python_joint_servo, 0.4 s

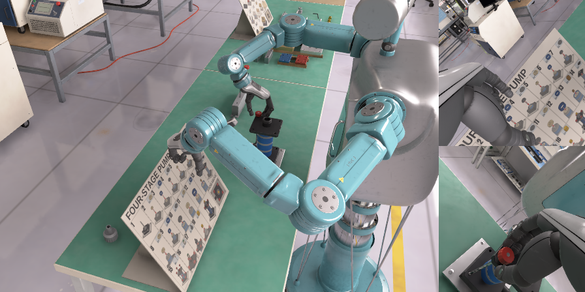R joints 98 13 -105 73 125 -102 -131, 422 -96 989, -1 0 -100, -99 -17 1, 30, tips 15 25 124, 24 69 125, 6 69 125. L joints 64 70 -37 96 88 -76 2, 506 386 1108, -5 -13 -99, -94 34 0, 44, tips 15 -6 124, 15 -87 125, 6 -44 74. Torso joints 337. Base. Camera 191 1106 1783, 24 -75 -62, -95 -30 0
right.servo_j([1.715, 0.227, -1.827, 1.267, 2.174, -1.782, -2.291])
right.gripper.move(0.030)
right.move_thumb(0.015, 0.025, 0.124)
right.move_index(0.024, 0.069, 0.125)
right.move_middle(0.006, 0.069, 0.125)
left.servo_j([1.118, 1.222, -0.646, 1.672, 1.542, -1.334, 0.040])
left.gripper.move(0.044)
left.move_thumb(0.015, -0.006, 0.124)
left.move_index(0.015, -0.087, 0.125)
left.move_middle(0.006, -0.044, 0.074)
torso.move(0.337)
base.move(0.000, 0.000, 0.000)

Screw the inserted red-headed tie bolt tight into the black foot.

right.servo_j([1.717, 0.230, -1.828, 1.274, 2.173, -1.779, -2.286])
right.gripper.move(0.019)
right.move_thumb(0.015, 0.030, 0.124)
right.move_index(0.024, 0.064, 0.125)
right.move_middle(0.006, 0.065, 0.125)
left.move_middle(0.006, -0.043, 0.074)
